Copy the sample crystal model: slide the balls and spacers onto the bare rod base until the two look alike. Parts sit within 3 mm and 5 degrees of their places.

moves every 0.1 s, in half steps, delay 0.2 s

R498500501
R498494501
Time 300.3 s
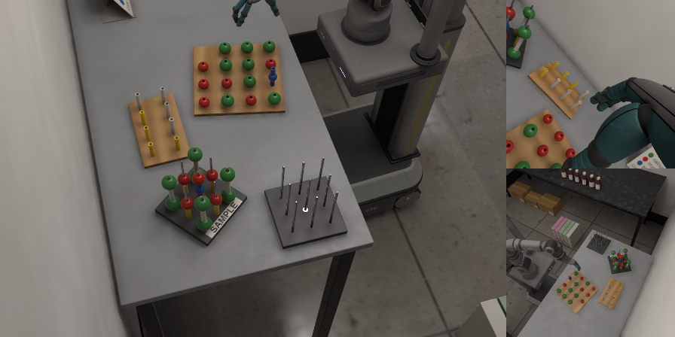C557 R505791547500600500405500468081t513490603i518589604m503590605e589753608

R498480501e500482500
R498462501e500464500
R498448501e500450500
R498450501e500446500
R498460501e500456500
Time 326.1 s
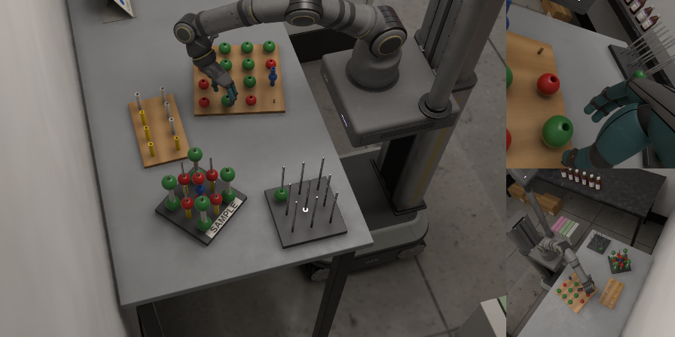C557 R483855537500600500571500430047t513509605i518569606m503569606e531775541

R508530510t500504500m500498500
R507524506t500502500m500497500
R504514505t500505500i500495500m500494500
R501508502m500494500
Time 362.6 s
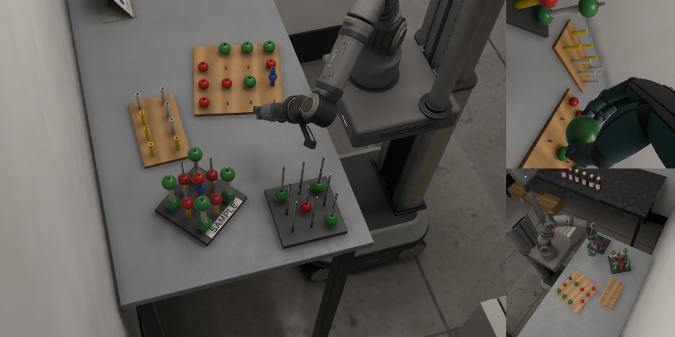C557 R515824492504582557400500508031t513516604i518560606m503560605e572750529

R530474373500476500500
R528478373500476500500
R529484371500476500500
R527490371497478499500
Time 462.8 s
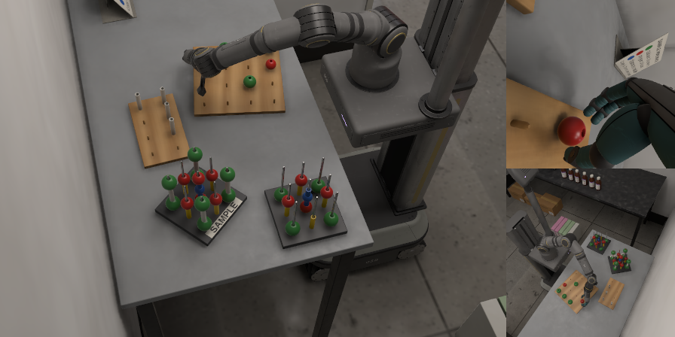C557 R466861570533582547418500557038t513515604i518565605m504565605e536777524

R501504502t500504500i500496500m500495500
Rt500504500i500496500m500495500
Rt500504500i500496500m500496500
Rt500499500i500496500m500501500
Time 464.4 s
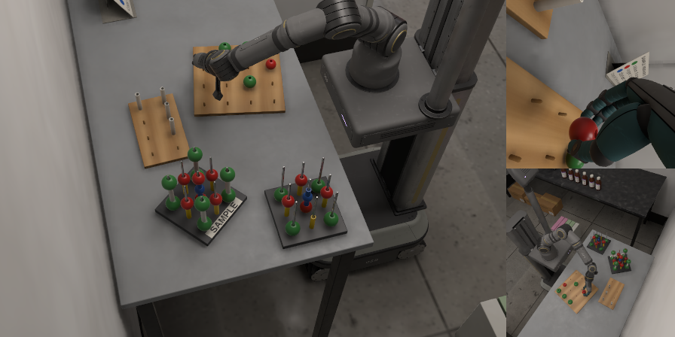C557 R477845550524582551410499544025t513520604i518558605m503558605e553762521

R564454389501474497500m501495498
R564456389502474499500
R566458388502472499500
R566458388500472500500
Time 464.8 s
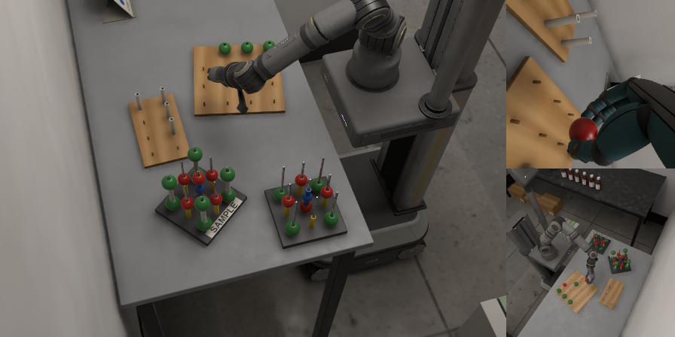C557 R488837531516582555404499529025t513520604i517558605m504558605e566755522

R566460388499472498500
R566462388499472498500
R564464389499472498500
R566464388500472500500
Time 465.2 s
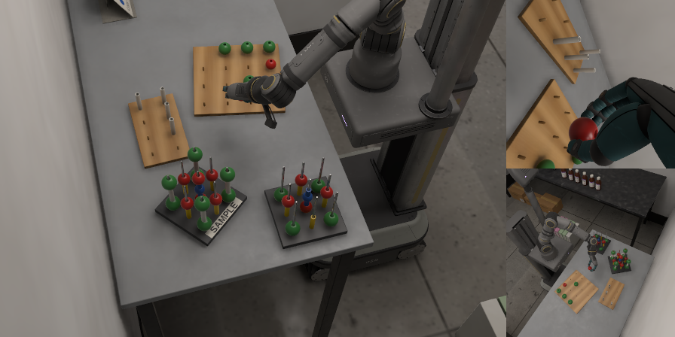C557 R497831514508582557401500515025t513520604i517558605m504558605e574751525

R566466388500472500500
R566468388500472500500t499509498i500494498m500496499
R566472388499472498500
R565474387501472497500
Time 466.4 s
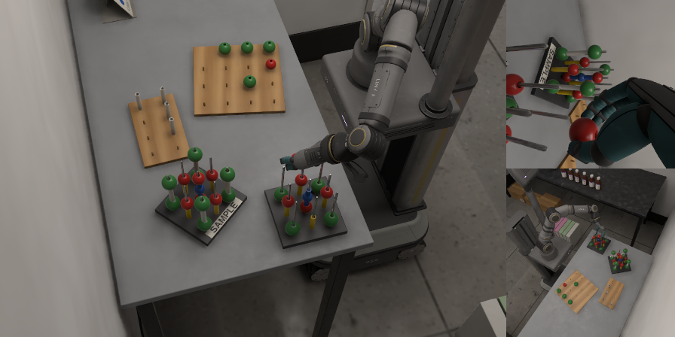C557 R531819455481582555406500467026t512520604i518558605m503558605e585757513

R540516431498486501500i499492498
R527516453t501513497
R513510473499494498500t501509498i499495499m500496499
hold
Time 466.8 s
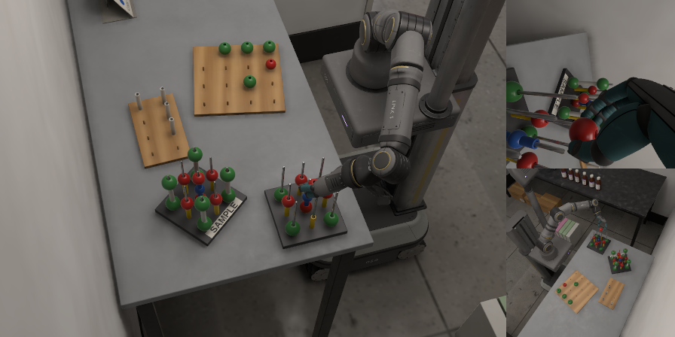C557 R538822441476582553409500459025t512520604i517558605m503558605e587764505

hold
Rm501496499
R499498503
hold
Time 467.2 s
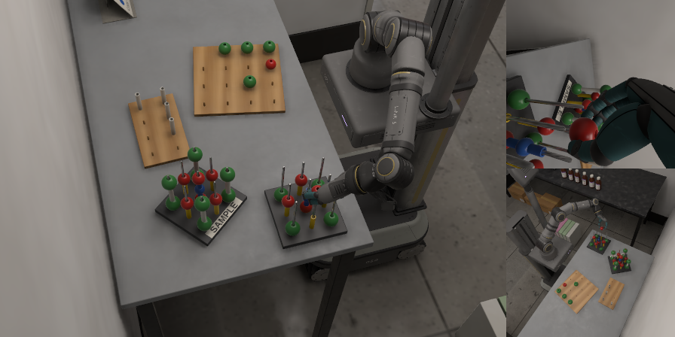C557 R539822440476582552409501458026t513520604i517559605m503558605e587765504

hold
hold
hold
R497498503
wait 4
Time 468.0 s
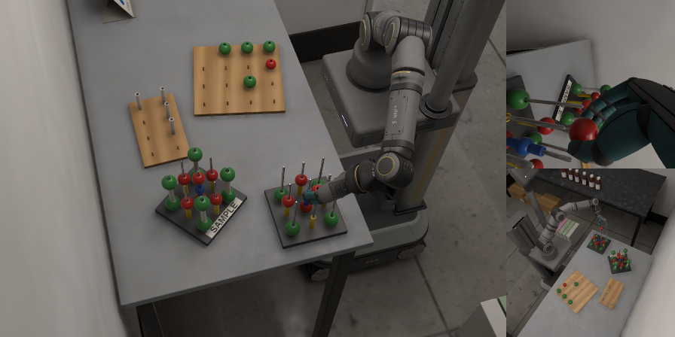C557 R539822440476582552409500458026t513520604i517559605m504558605e587765505

R499500503496500500500
R501502502491500499500
R501506502
R499514503495500498500
R498518501
R498524501
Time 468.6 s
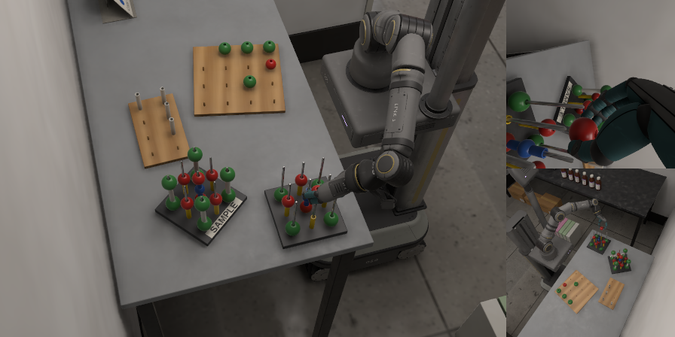C557 R539823440476584549409499458026t513520604i517559605m504558605e587764506

R499534503e509512490
R499546503e510514487
R499564503
R498578501
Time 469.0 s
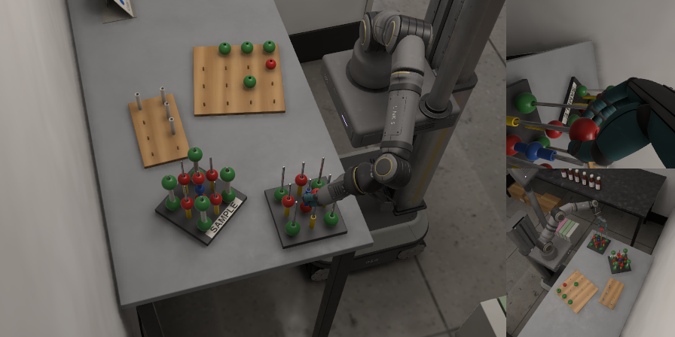C557 R539828440477584549409500458026t513520604i517559605m504558605e588765504

R499584503
R498578501
R499562503
R499546503
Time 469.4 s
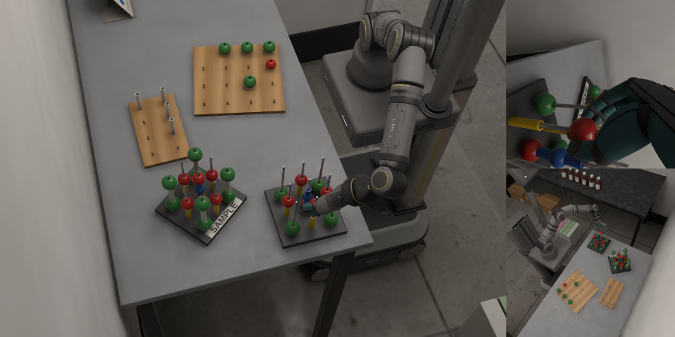C557 R539841440477584549409500458026t513520604i517559605m504558605e588770501

R499526503
hold
hold
hold
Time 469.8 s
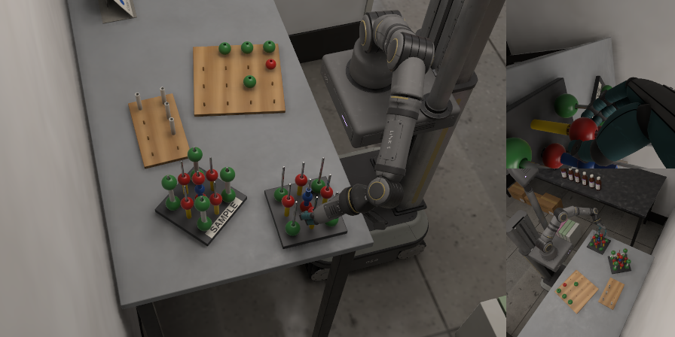C557 R539848440477584549409500458026t513520604i517559605m504558605e589772499

Rt500507499i500495499m500497499
R498494501t500502500i500498500m500499500
R498480501t500499500i500501500m500501500
R498462501t500499500i500502500m500501500
R499432503t500498500i500502500m500502500
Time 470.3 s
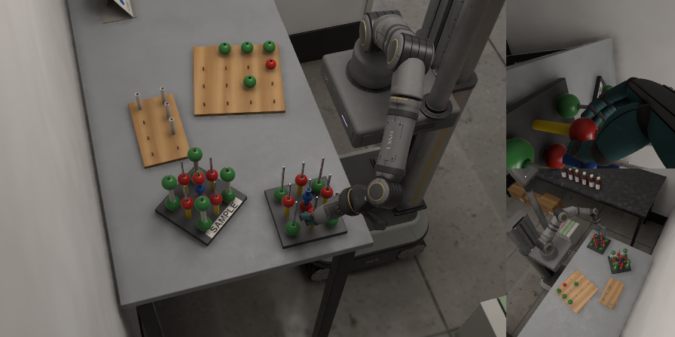C557 R539848440477584549409500458028t513519605i518559606m503559606e589772499

R497408503t500498500i500503500m500503500
R489386511497504499500t500496500i500504500m500504500
R476380520495508498500i500503500
R448400544492512497500
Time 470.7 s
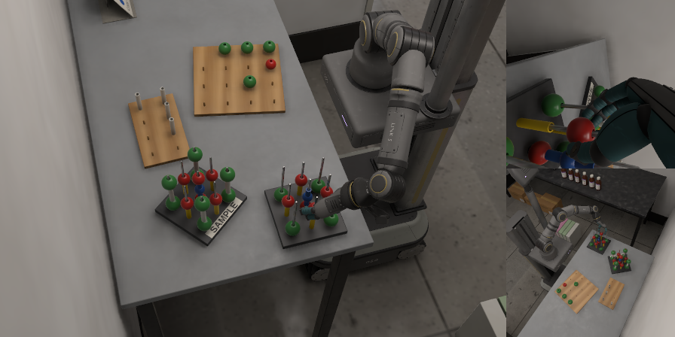C557 R539834440477585548409499458033t513517605i518563606m503562606e588766503

R421428567490516495500
R400460586487520494500
R393482593484522493500t500504500i500496500m500496500
R391496594483522494500t500507500i500494500m500494500
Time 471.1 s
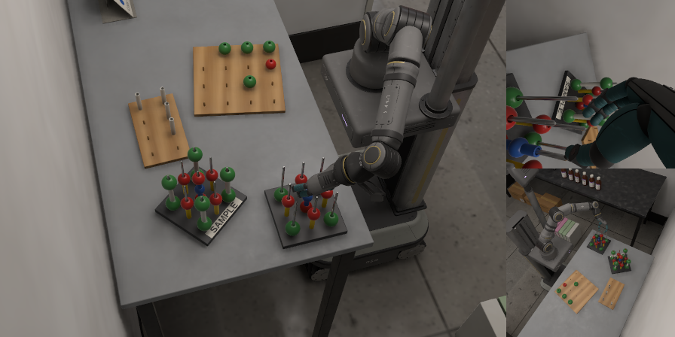C557 R531821448482587545407499464037t513515605i518564606m503564606e584758512

R391504594483522494500i500494500
R391510596481524496500t500503499i500498499m500499499
R391516596481524496500t500507499i500495499m500497499
R391520596480524497500t500502500i500498500m500498500
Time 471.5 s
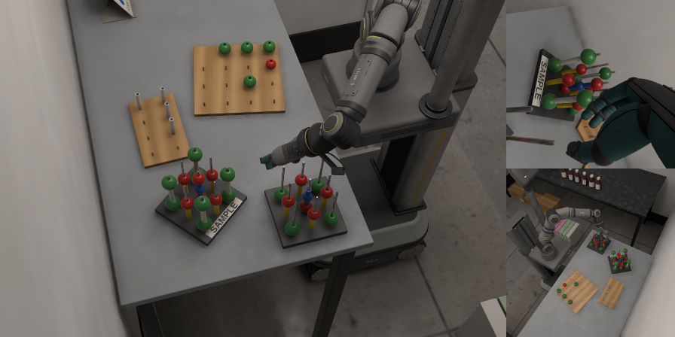C557 R513820463491592538403500477026t513520605i518559606m503559606e578753520

R393522595480524497500t501506499i500495500m500497500
R393526595480524499500t501510497i500493498m500496499
R395528594480524499500t500498500i500501500m500500501
R395532594480524499500m500501500
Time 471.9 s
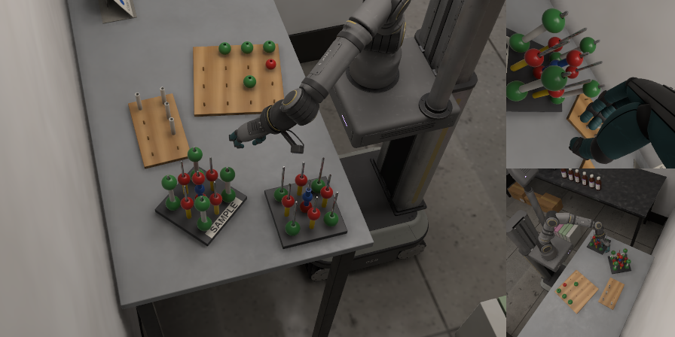C557 R495824479497596528400500491018t513525604i518555605m503556605e573752524

R394534593478524500500
R394536593479524502500
R396538592480524504500
R399542593482522503500
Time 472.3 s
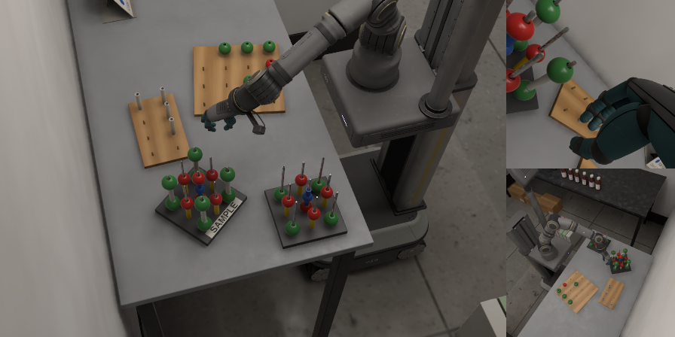C557 R477830494501599517400501505021t513523604i518556605m503556605e564754525

R400546590484520504500
R408546583484518504500
R419544572486516503500
R438538556490512502500
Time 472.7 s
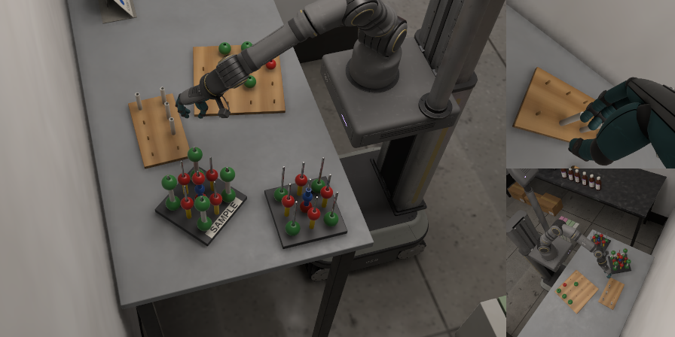C557 R460837509502600506402500518022t513522604i518556605m503557605e553759526

R458530540493508503500
R476518522
hold
hold
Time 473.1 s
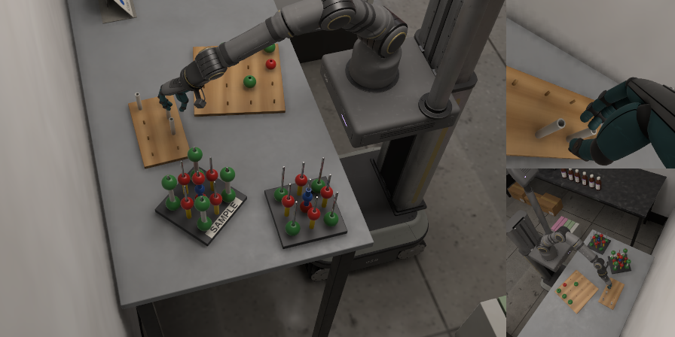C557 R450843518501600500403500525022t513522604i518556605m503557605e545764528

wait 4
R500500500
hold
hold
R499508492
R498518484
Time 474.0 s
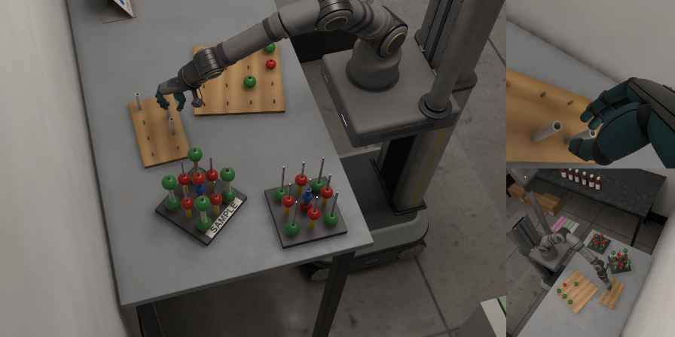C557 R449844519500600500403500525022t513522604i518556605m503557605e545764528

R495530476
R494536474t500501500i500498500m500498500
R494534479t500504500m500499500
R497528486t500502500m500499500
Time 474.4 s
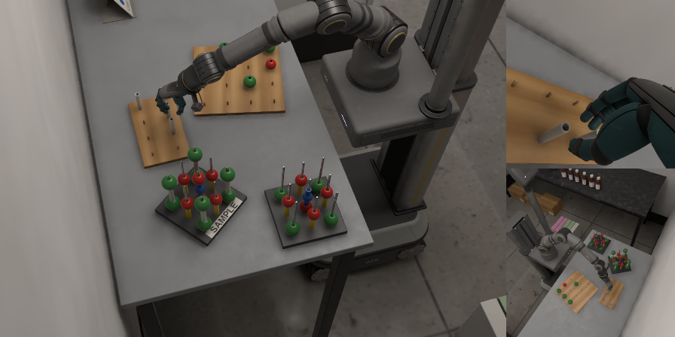C557 R448848515500600500403500525021t513522604i518556605m503556605e544767525

R499518492t500504500i500496500m500496500
R499510498t500504500i500496500
R500504500i500496500m500496500
Rt500504500i500495500m500495500
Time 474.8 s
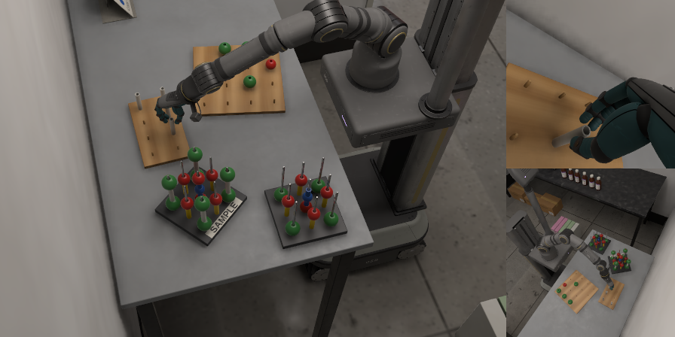C557 R448852513500600500403500525015t513526604i518553605m503554605e542769524

Rt500503500i500495500
Rt500503500i500495500m500495500
Rt500499500i500496500m500501500
R500496500t500504499i500498499m500499499
